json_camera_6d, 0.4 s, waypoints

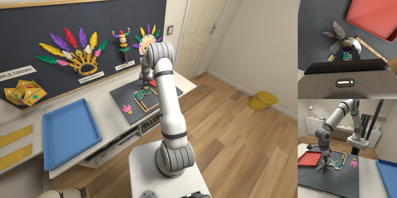R -26 -133 927, 0 64 77, 98 17 -14, 25. Camera 708, 0 -64 -77
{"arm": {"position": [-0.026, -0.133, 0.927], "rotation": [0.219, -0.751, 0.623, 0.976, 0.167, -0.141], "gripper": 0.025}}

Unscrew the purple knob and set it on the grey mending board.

{"arm": {"position": [-0.025, -0.117, 0.893], "rotation": [0.210, -0.752, 0.625, 0.978, 0.160, -0.136], "gripper": 0.015}}
